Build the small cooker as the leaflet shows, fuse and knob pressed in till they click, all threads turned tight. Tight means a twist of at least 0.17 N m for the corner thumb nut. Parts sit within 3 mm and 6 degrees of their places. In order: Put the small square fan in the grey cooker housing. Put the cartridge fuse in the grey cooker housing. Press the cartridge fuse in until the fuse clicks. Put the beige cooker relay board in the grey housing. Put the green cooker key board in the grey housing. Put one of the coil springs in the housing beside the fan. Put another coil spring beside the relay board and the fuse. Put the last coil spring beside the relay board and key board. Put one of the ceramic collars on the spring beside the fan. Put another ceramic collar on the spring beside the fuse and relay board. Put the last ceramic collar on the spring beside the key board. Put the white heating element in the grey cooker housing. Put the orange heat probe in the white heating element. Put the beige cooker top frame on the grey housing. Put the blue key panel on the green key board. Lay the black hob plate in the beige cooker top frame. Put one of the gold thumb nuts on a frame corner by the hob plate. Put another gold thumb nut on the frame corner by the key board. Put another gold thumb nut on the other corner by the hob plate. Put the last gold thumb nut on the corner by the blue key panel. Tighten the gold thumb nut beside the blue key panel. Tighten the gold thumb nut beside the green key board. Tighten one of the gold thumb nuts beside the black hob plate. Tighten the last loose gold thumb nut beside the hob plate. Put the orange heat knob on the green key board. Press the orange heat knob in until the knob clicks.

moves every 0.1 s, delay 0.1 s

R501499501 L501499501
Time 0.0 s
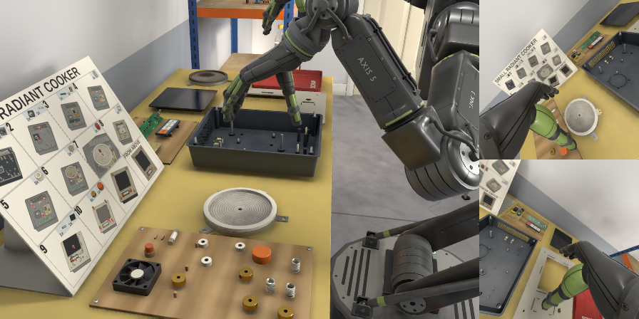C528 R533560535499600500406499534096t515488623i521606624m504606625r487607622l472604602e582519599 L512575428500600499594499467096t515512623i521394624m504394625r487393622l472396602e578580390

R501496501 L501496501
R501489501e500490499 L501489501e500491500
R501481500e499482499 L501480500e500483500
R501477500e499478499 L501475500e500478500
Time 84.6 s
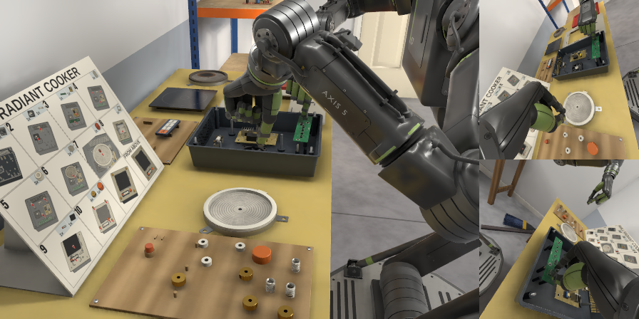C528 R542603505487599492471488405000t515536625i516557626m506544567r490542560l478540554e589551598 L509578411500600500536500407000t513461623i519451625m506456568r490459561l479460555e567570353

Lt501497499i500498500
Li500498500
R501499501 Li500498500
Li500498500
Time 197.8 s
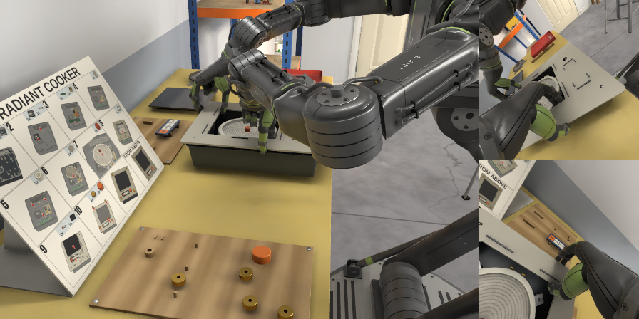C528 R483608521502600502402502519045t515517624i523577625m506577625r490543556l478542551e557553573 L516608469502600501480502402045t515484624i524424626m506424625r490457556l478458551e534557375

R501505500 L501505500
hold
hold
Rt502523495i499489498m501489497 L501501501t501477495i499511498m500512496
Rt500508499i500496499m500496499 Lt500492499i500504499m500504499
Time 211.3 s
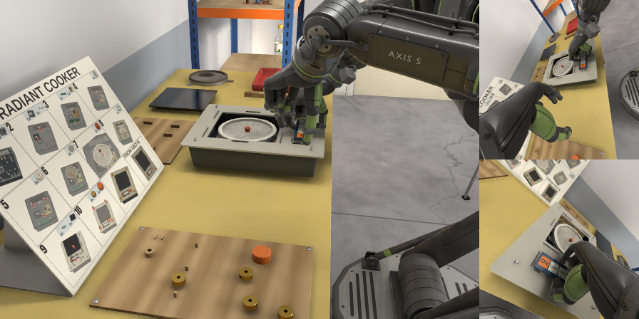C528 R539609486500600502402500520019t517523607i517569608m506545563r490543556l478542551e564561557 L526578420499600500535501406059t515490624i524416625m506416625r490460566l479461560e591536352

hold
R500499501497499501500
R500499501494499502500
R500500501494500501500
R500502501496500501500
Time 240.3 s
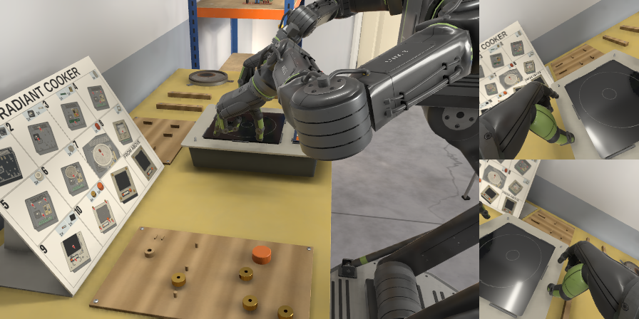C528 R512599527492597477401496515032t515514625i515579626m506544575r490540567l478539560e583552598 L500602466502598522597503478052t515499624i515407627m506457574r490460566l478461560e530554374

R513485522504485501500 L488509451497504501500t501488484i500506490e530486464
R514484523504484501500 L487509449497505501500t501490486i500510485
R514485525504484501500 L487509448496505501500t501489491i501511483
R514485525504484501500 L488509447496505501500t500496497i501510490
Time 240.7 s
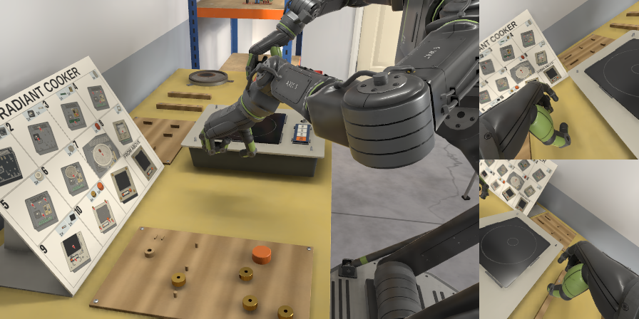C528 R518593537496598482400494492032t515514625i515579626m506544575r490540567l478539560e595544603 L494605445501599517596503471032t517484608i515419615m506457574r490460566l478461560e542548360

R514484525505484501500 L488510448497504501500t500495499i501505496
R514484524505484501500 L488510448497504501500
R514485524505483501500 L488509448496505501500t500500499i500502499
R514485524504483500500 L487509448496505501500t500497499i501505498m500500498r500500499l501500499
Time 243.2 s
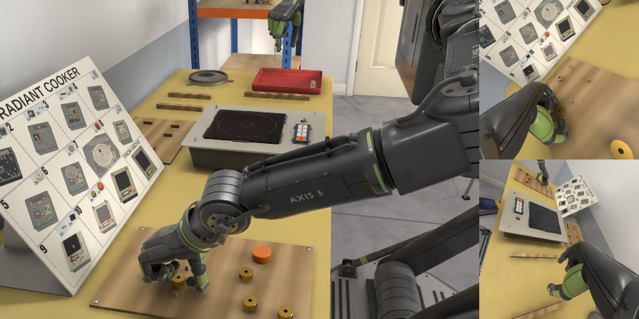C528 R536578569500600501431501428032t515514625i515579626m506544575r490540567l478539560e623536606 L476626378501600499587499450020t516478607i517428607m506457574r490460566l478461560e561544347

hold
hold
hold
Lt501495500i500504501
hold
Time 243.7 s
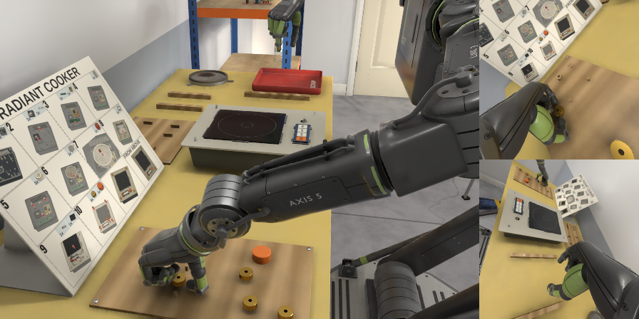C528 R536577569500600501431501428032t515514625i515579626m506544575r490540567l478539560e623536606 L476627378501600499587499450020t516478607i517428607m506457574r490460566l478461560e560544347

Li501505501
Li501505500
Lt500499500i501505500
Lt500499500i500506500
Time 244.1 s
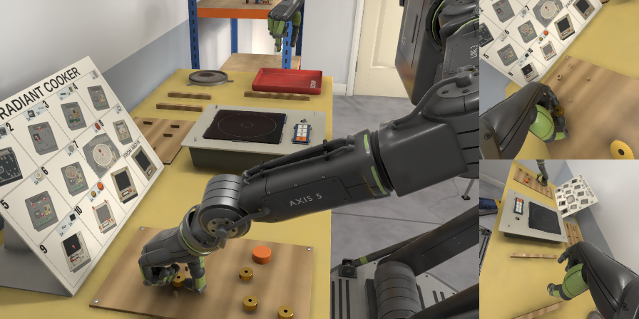C528 R536577569500600501431501428032t515514625i515579626m506544575r490540567l478539560e623536606 L476627378501600499587499450012t517473607i518434608m506457574r490460566l478461560e560544347

Lt500497500i500505500
Lt500496500i500501500
Lt500499499i500502499
Lt500497498i501504497m500500497r500500497l501500498
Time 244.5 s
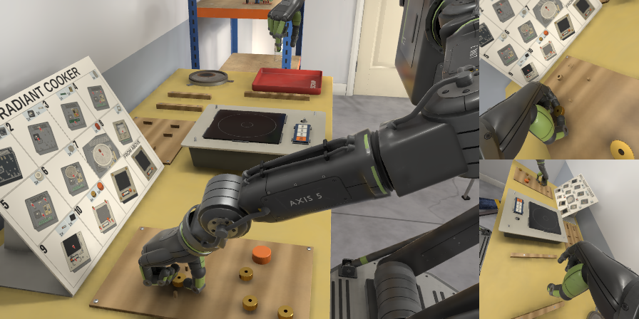C528 R536577569500600501431501428032t515514625i515579626m506544575r490540567l478539560e623536606 L476627378501600499587499450009t517471607i518437609m506457574r490460566l478461560e560544347

Lt500496497i501506496
Li501505497m500500497r500500497l501500497
L500497500t500496498i501507498m500500497r500500497
L500494500m500500497r500500497l501500497
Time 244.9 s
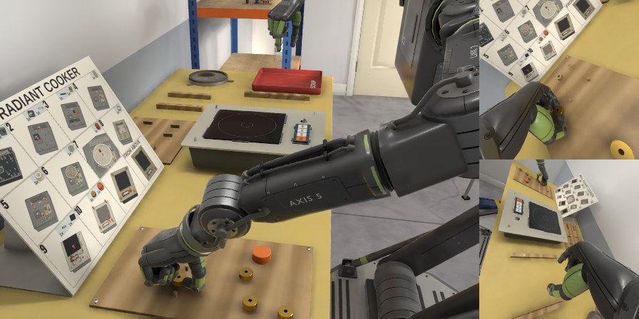C528 R536577569500600501431501428032t515514625i515579626m506544575r490540567l478539560e623536606 L476627378501600499587499450008t517470606i518438607m506457571r490460563l479461557e560544347

L500489501m500500497r500500497
L501484503
L502483513500499500500m500500497r500499497l500500498
L502485528500498500500
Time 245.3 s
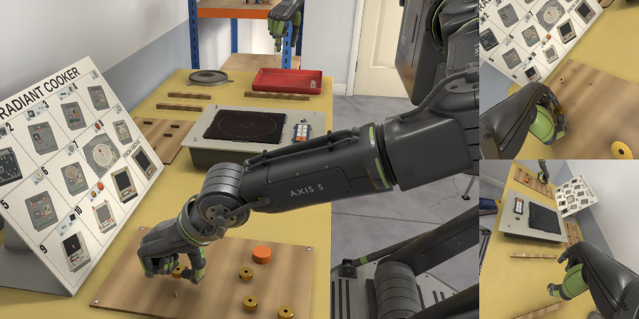C528 R536577569500600501431501428032t515514625i515579626m506544575r490540567l478539560e623536606 L476623379500600499587499450007t518470606i518438608m506457568r490460560l479461555e561543347

L502488541500497500500
L503490549500496500500m500499497r499499498l500499498
L503490552501496500500
L503490553501496500500
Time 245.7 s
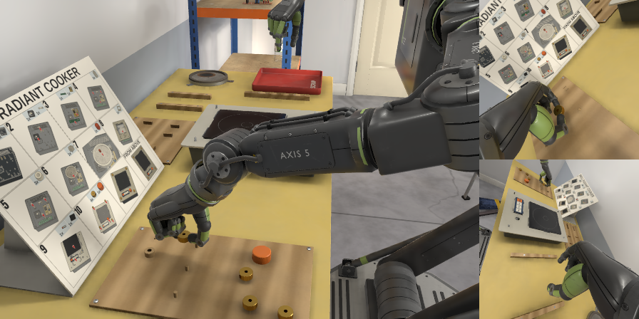C528 R536577569500600501431501428032t515514625i515579626m506544575r490540567l478539560e623536606 L477618397500600499589499455008t518469606i518438608m506456564r490459557l479460552e559542348

L503490553500496500500m500499499r500499499l500499499
L503490553500495500500e475503515
L503489552500495500500
L503489552500496500500
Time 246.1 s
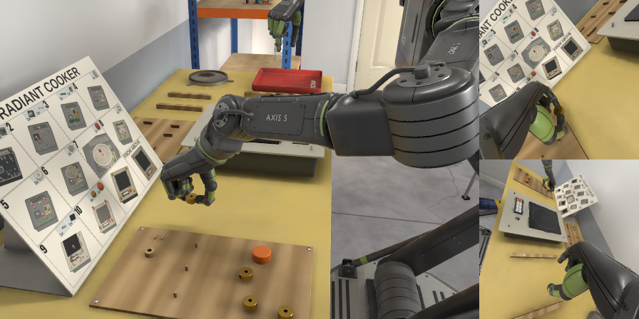C528 R536577569500600501431501428032t515514625i515579626m506544575r490540567l478539560e623536606 L478614419500600499592500461008t518469606i518438608m506455563r490458556l478459551e550544353

L504490552500496500500
L503490552500496500500
L503490552500496500500
L503489552500496500500e469504536
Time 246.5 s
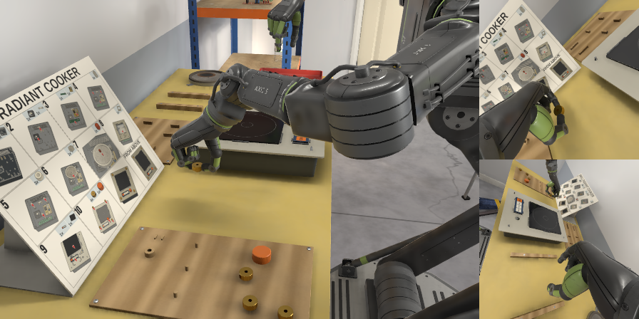C528 R536577569500600501431501428032t515514625i515579626m506544575r490540567l478539560e623536606 L480610442500600499594500466008t518469606i518438608m506455563r490458556l478459551e538548364

L504489551500496500500e471502538
L503489551500496500500e472501543
L503490551500496500500
L504490551500496501500
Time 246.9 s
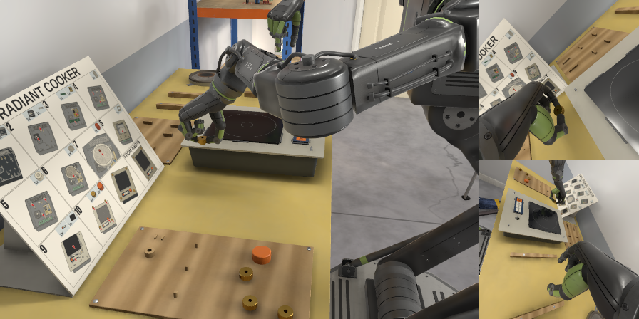C528 R536577570500600501431501428032t515514625i515579626m506544575r490540567l478539560e623535606 L481605465500600499596499472008t518469606i518438608m506455563r490458556l478459551e525549381

L504489551500496501500
L503489552500496500500e484498552
L503489551500496500500e488497552
L503490551500496501500e492496553
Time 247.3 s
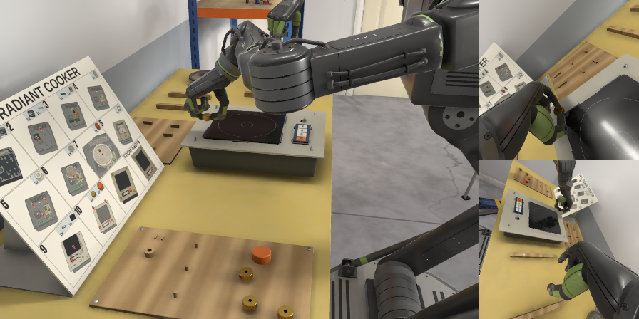C528 R536578570500600501431501428032t515514625i515579626m506544575r490540567l478539560e623535606 L482601487500600499598499478008t518469606i518438608m506455563r490458556l478459551e517550402

L503489551501496501500e496497554
L504489550501496500500e500497554
L504490550500496500500e504495555
L503493549500496501500e508495556
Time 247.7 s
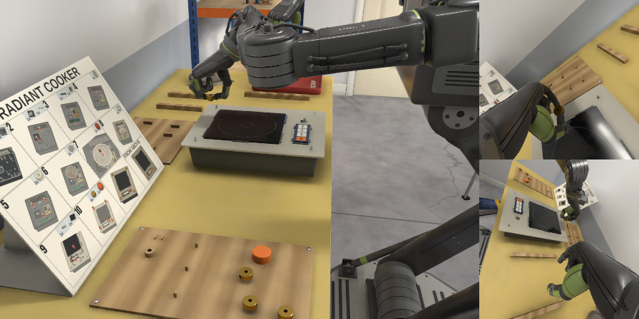C528 R536578570500600501431501428032t515514625i515579626m506544575r490540567l478539560e623535606 L484597510501600499599499484008t518469606i518438608m506455563r490458556l478459551e515548426

L502502543501496501500e511499549
L502514532501497501500
L502522519
L501523508
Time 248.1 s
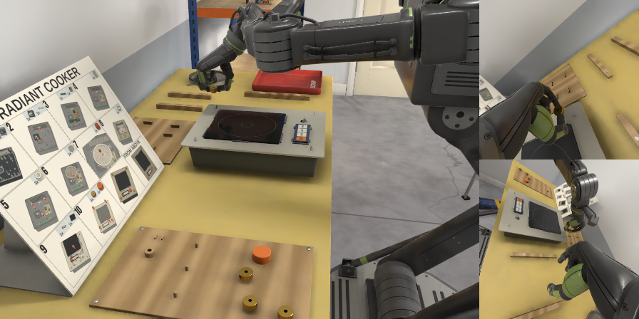C528 R536578570500600501431501428032t515514625i515579626m506544575r490540567l478539560e623536606 L485601527500600499599500489008t518469606i518438608m506455563r490458556l478459551e519548446

L500517501
L501507499
hold
Lt499497499i502507496r500499500l500499500
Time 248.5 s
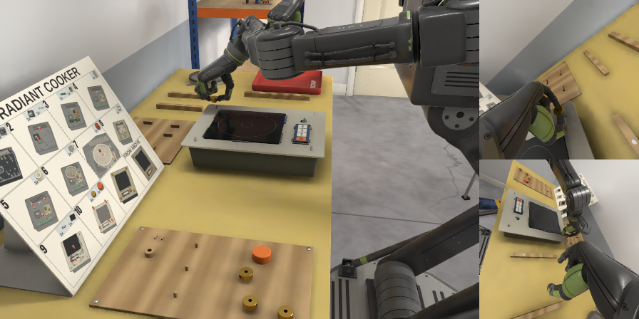C528 R536577570500600501431501428032t515514625i515579626m506544575r490540567l478539560e623536606 L485607528500600500599500489008t518469606i518438608m506455563r490458556l478459551e521552449

L501499499
L502500498499499500500
L503503498498499501500
L504504498498500502500
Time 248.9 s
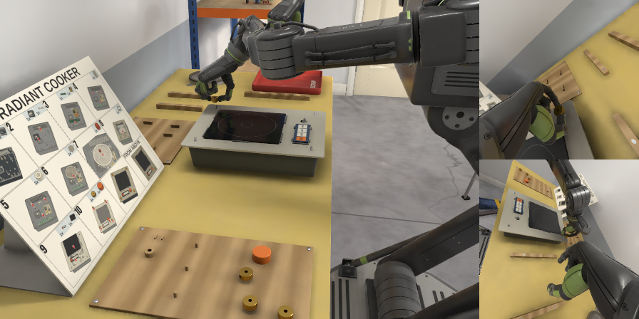C528 R536578570500600501431501428032t515514625i515579626m506544575r490540567l478539560e623536606 L485607528500600499600500490008t518470607i519438608m506455563r490457556l478458551e521552449

L504505498498500502500
L503505498
L501505499
L500503499
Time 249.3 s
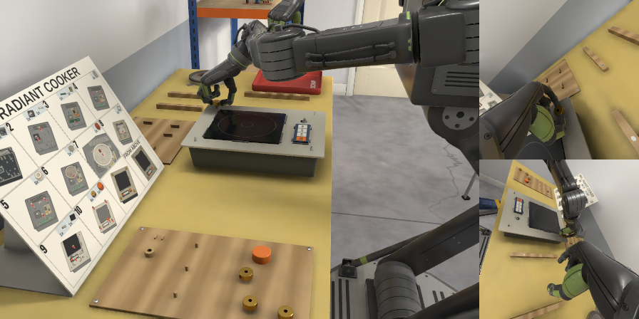C528 R536578570500600501431501428032t515514625i515579626m506544575r490540567l478539560e623536606 L486610528498600496599502490008t517470607i519438608m506455563r490457556l478458551e522554450

L501501499
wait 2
Lt500499499i500503498
Lt500500501i500501500
Lt500502500i500498500
Lt500505500i500496500
Lt499507499i499493499m500501503r500501502l500501501
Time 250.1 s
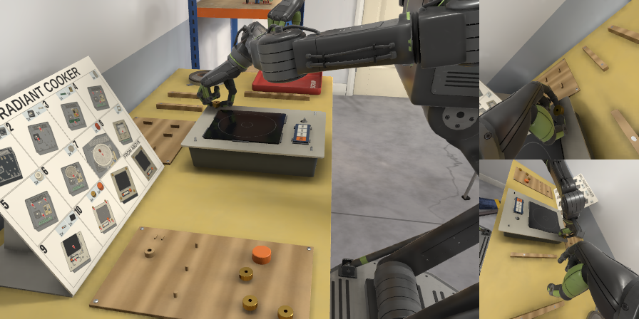C528 R536578570500600501431501428032t515514625i515579626m506544575r490540567l478539560e623536606 L486611528498600496599502490010t517471607i519437608m506455563r490457556l478458551e522554450

Lt500506500i499493500m500501506r500500504l501502505
Lt500502500i499496500r500501503l500501503
Li499499500m500500506r500502506l501502505
Lm500500506r500502505l501501504
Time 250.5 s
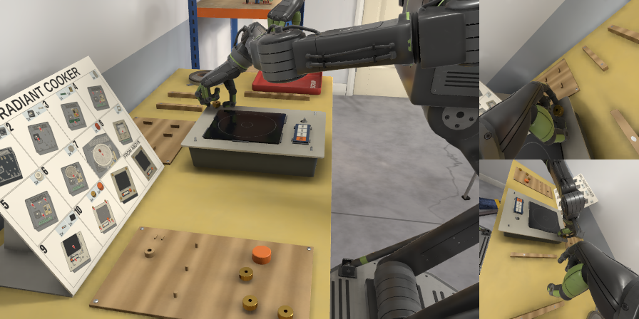C528 R536578570500600501431501428032t515514625i515579626m506544575r490540567l478539560e623536606 L486611528498600496599502490019t517477606i518430608m506456568r490458560l478459555e522554450

Lm500501505
L500492498r500500502l500500502
L501481496500501500500r500500502
L503480485500505500500l500500501
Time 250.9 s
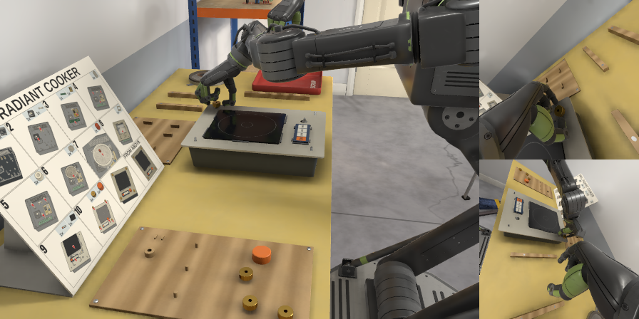C528 R536578570500600501431501428032t515514625i515579626m506544575r490540567l478539560e623536606 L486609528498600496599502490018t517476606i517430608m506457574r490460565l479461559e522554450

L505489466500511499500e485494458
L506498451500515499500e484496440
L507501446500517499500e489498434
L508503445500518499500e496500432
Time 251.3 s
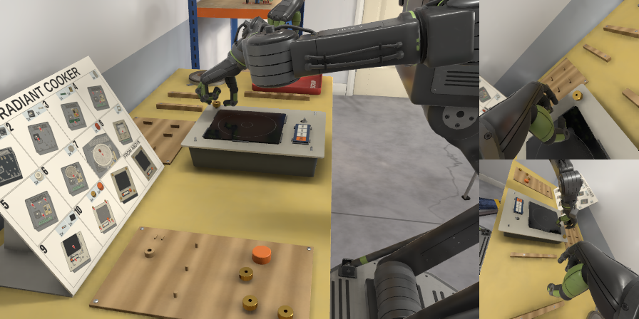C528 R536578570500600501431501428032t515514625i515579626m506544575r490540567l478539560e623535606 L488605513497600497596502473018t517476606i517430608m506457574r490460566l479461559e516551433

L509503445500519499500e502498433
L509504446500519499500e507495435
L508503445500518499500
L507502445500518498500
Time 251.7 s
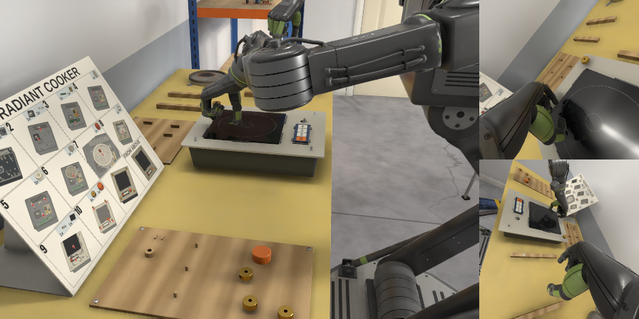C528 R536578570500600501431501428032t515514625i515579626m506544575r490540567l478539560e623535606 L491607489497600498585501447018t517476606i517430608m506457574r490460566l479461559e517550404

L507502445500518498500
L508503445500518499500
L508503446500518499500
L507502445500518499500e533485455
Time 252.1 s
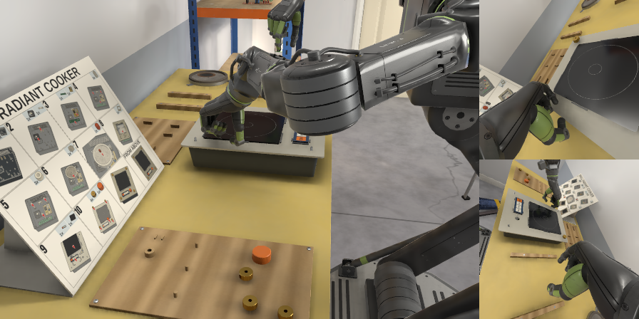C528 R536577570500600501431501428032t515514625i515579626m506544575r490540567l478539560e623536606 L494608466498600498568500427018t517476606i517430608m506457574r490460566l479461559e526547378

L507502445500518499500e535485459
L507502445500518500500e536488464
L507504445500518500500e535492470
L506503446500518500500
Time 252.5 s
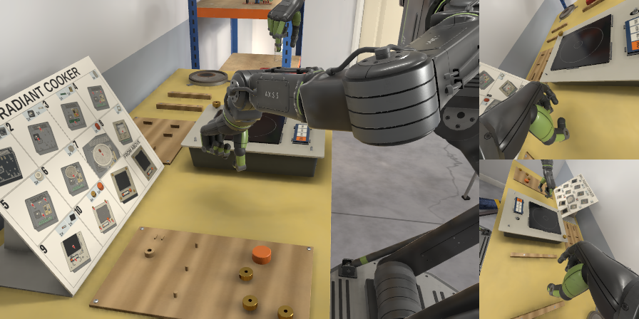C528 R536578570500600501431501428032t515514625i515579626m506544575r490540567l478539560e623536606 L497610442498600499546500411018t517476606i517430608m506457574r490460566l479461559e542542359

L507503446499518499500
L508503446499519499500
L508502446500519499500
L507502447500519499500
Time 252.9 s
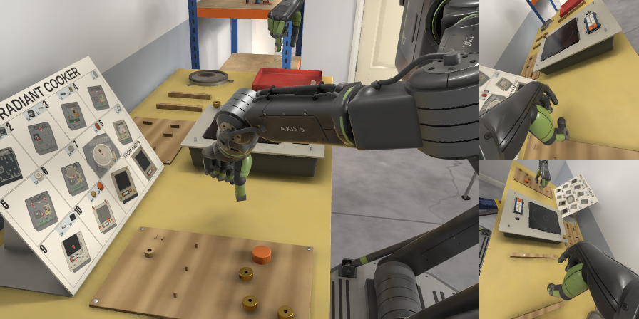C528 R536577569500600501431501428032t515514625i515579626m506544575r490540567l478539560e623536606 L499611419498600499521499402018t517476606i517430608m506457574r490460566l479461559e555540350

L507503447500519500500
L507503446500519500500
L508503446500519499500
L507503446499519499500
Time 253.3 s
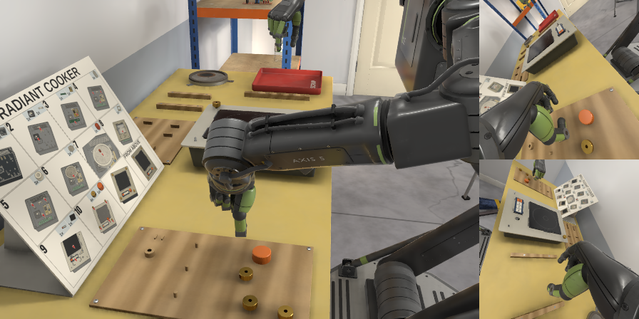C528 R536577569500600501431501428032t515514625i515579626m506544575r490540567l478539560e623536606 L502612395499600500494500400018t517476606i517430608m506457574r490460566l479461559e562540346

L507503446499519500500
L507506450499518500500
L506512455499516499500e490501504
L504517467499512499500
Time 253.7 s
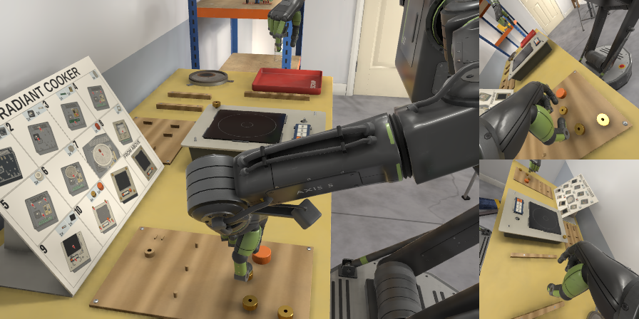C528 R536577569500600501431501428032t515514625i515579626m506544575r490540567l478539560e623536606 L505615373499600501468500405018t517476606i517430608m506457574r490460566l479461559e563541346

L501520483499506500500
L501517494
L501508499499501500500
L501501500
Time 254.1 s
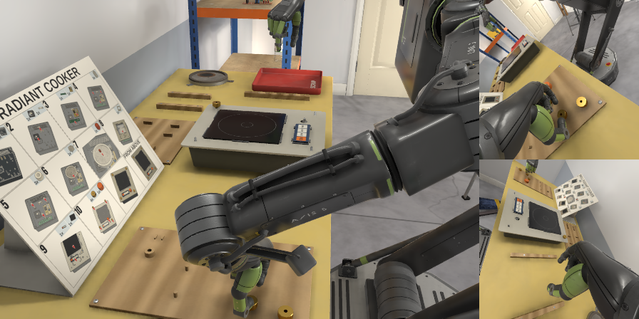C528 R536577569500600501431501428032t515514625i515579626m506544575r490540567l478539560e623536606 L506622366500600500460500408018t517476606i517430608m506457574r490460566l479461559e559542348

hold
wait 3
L499499501
hold
hold
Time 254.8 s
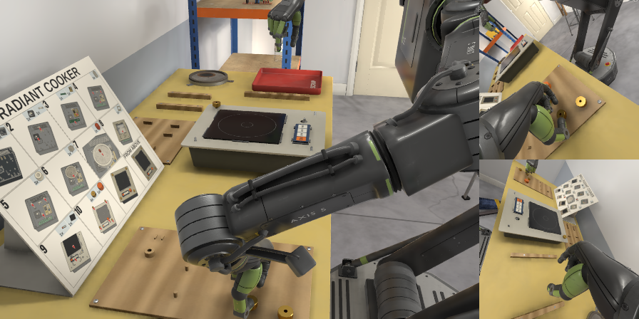C528 R536577569500600501431501428032t515514625i515579626m506544575r490540567l478539560e623536606 L506622366500600500460500408018t517476606i517430608m506457574r490460566l479461559e558543348

hold
L498503500t500502500i500498500
L496508500
L496510500
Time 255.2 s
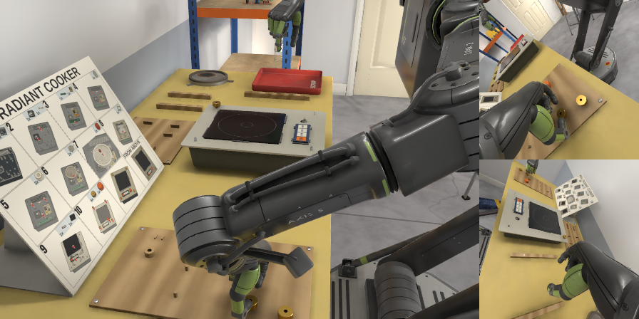C528 R536577569500600501431501428032t515514625i515579626m506544575r490540567l478539560e623536606 L505624366500600500460500408019t517477606i517429608m506457574r490460566l479461559e558543349

L499509500501500501500
hold
hold
L500499500
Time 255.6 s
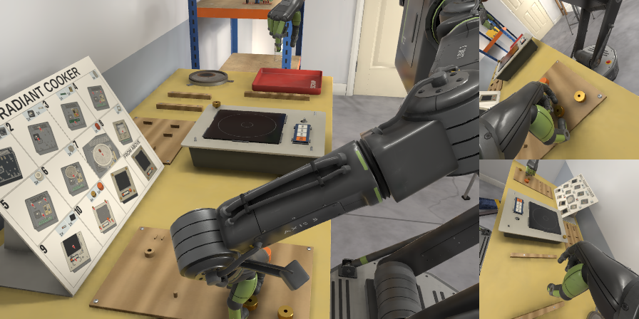C528 R536577569500600501431501428032t515514625i515579626m506544575r490540567l478539560e623536606 L504627366500600501460501408020t517478606i517428608m506457574r490460566l479461559e556545350

hold
Lt500495500i500505500
hold
Li500505500
Li500505500
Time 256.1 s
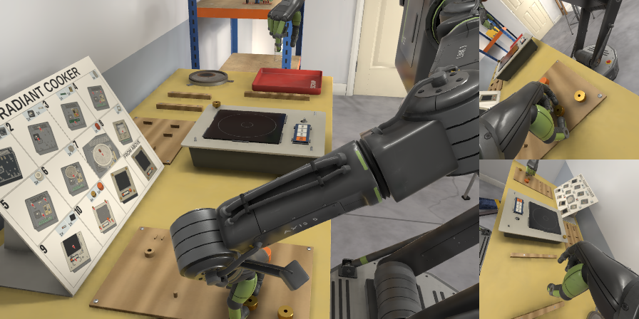C528 R536577569500600501431501428032t515514625i515579626m506544575r490540567l478539560e623536606 L504627366499600501460501408014t517474606i517432608m506457574r490460566l479461559e556545350

Lt500499500i500505500
Lt501498500i501505500
Lt501497500i501505500
Lt500498500i500501500
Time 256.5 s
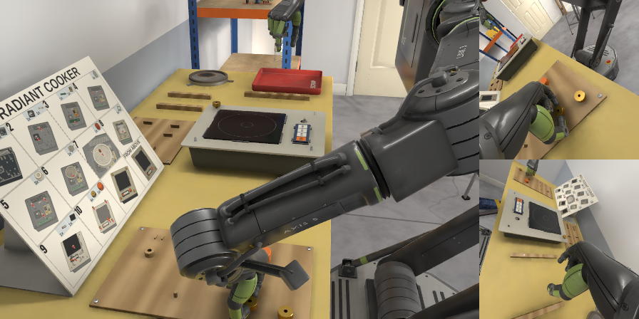C528 R536577569500600501431501428032t515514625i515579626m506544575r490540567l478539560e623536606 L504627366499600501460501408010t517472607i518437608m506457574r490460566l479461559e556545350

Lt500499499i500502499
Lt500497498i501504497m500500497r500500497l500500498
Lt500496498i501505497l501500497
L501496500t500495498i501506497m500500497r500500497
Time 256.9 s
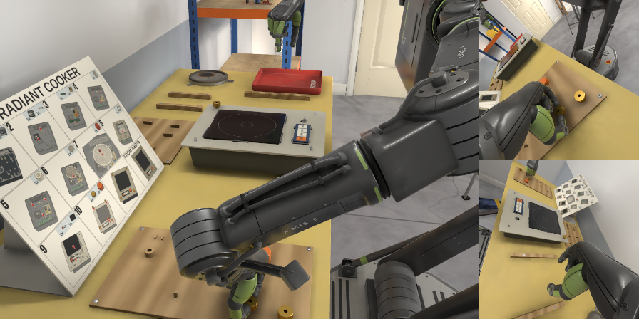C528 R536577569500600501431501428032t515514625i515579626m506544575r490540567l478539560e623536606 L504627366499600501460501408008t518471606i518438608m506457572r490460564l479461558e556545350

L501492501m500500497r500500497l501499497
L501486502500501500500m500500497r500500497
L502482507500502500500t500498499i501505499m500500497l500500498
L506485520500504500500t500500499i501503499m500500497r500499497l500500498
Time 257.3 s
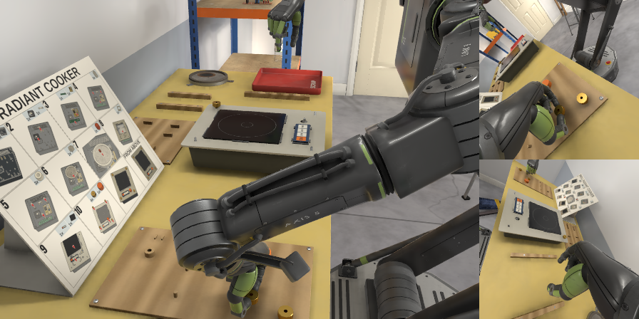C528 R536577569500600501431501428032t515514625i515579626m506544575r490540567l478539560e623536606 L504623367499600501459500409008t518470606i518438608m506457568r490460561l479460555e557544349

L511489534500508500500i501504499m500499498r500499498
L514491545500511500500r499499499l500499500
L515491549500512499500m500500501r499499501
L515492551500512499500
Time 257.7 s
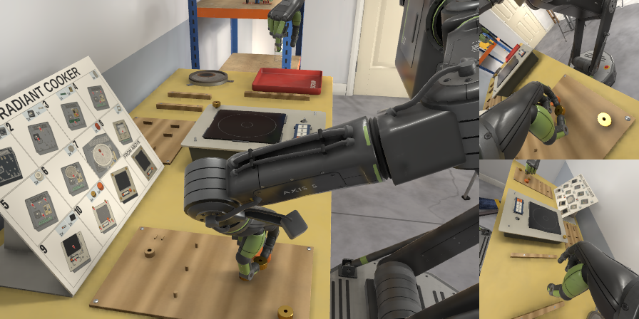C528 R536577569500600501431501428032t515514625i515579626m506544575r490540567l478539560e623536606 L509619382499600500448500415009t518471606i518438608m506456566r490459559l479459554e559542348

L516492551500512500500m500500501e489498505
L516492551500512500500
L516491551501512500500
L516492551501512500500
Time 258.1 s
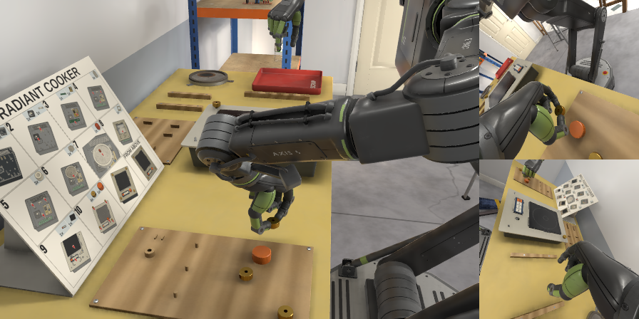C528 R536577569500600501431501428032t515514625i515579626m506544575r490540567l478539560e623535606 L516615404500600500433499426009t518471606i518438608m506456567r490458560l478459554e555541350

L516492551501512500500
L516492550500512500500e473502519
L516491550500512499500e470502523
L515491550500512500500e468503528
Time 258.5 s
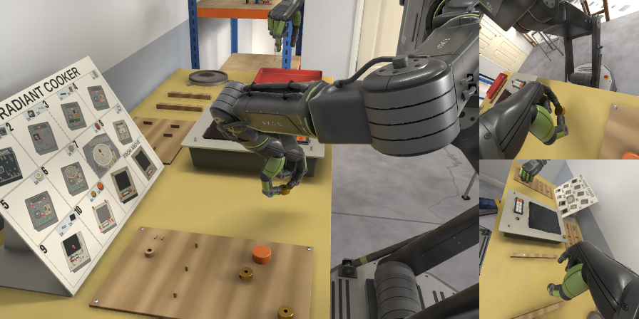C528 R536577569500600501431501428032t515514625i515579626m506544575r490540567l478539560e623535606 L523612426499600500421500439009t518471606i518438608m506456567r490458560l478459554e546543356

L516492550500512500500e468503531
L516492551501512500500e468502535
L516492550501512500500e468502541
L516492550500512500500e470503544
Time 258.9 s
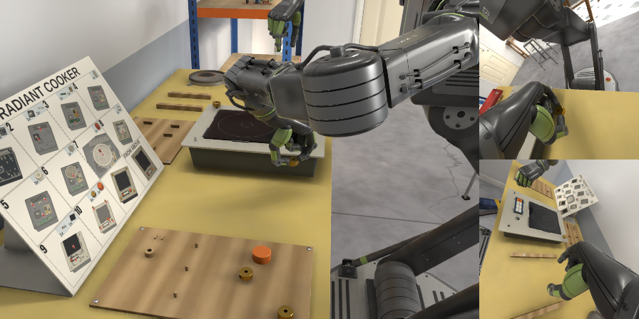C528 R536577570500600501431501428032t515514625i515579626m506544575r490540567l478539560e623535606 L529609448500600500411500455009t518471606i518438608m506456567r490458560l478459554e532544370

L516492550500512500500i500504498e472501548
L515491550501512500500
L516491549501512500500t500498500
L516492549500512500500t500499500
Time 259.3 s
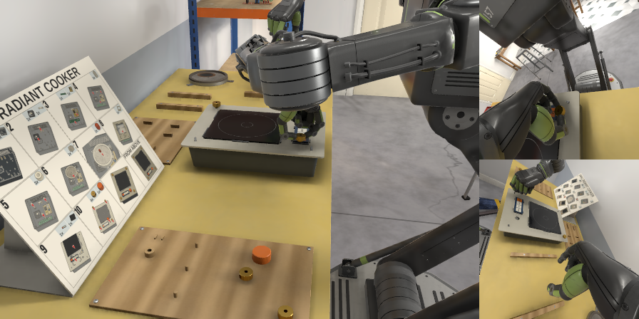C528 R536578570500600501431501428032t515514625i515579626m506544575r490540567l478539560e623536606 L536606470500600500404500472009t518471606i518438608m506456567r490458560l478459554e519545391

L516492549500512500500e488500558
L516492549501512500500e492495559
L516492549501512501500
L516492550501512501500
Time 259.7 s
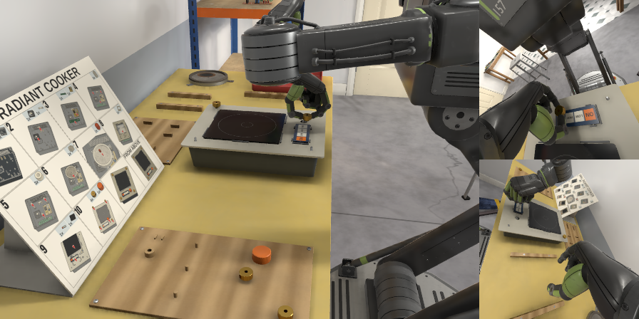C528 R536578570500600501431501428032t515514625i515579626m506544575r490540567l478539560e623536606 L543603492500600500401500490009t518471607i518438608m506456567r490458560l478459554e514544416

L516492549501511500500
L515499544500511500500l500501500e513509554
L512505538500510500500e516512547
L508513523501506500500e513514531
